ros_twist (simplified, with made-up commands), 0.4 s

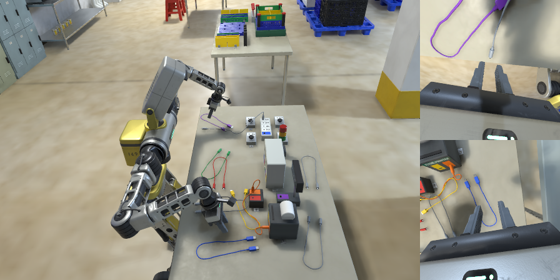R 373 -441 238, 33 0 -94, 0 -100 0, 34. L 235 521 111, -36 1 -93, -12 -99 3, 23. Base. Camera 442 -1187 1208, -10 79 -60, 99 8 -7

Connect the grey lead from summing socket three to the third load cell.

right_twist: {linear: {x: 0.000, y: 0.000, z: 0.000}, angular: {x: 0.00, y: 0.00, z: 0.00}}
right_gripper: {position: 0.034}
left_twist: {linear: {x: -0.057, y: -0.009, z: -0.053}, angular: {x: 0.09, y: 0.22, z: 0.04}}
left_gripper: {position: 0.023}
cmd_vel: {linear: {x: 0.000, y: 0.000}, angular: {z: 0.000}}
